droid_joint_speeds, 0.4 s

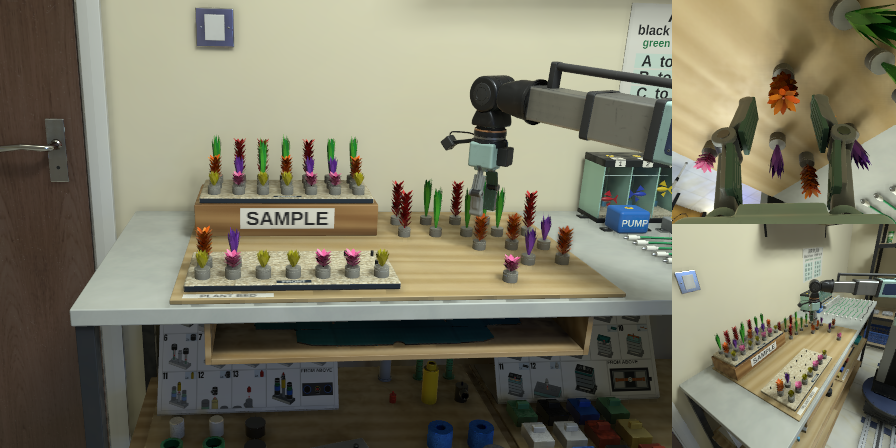R joints 59 93 101 102 0 -93 -14, 388 -569 101, 0 0 -100, -70 -71 0, 48. Torso joints 658. Base. Camera 836 690 445, -11 -95 -29, -99 11 3

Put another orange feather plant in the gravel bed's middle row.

[0.00, -0.17, -0.002, -0.002, 0.00, 0.17, 0.00, 0.50, 0.000, 0.000, 0.000, 0.000]
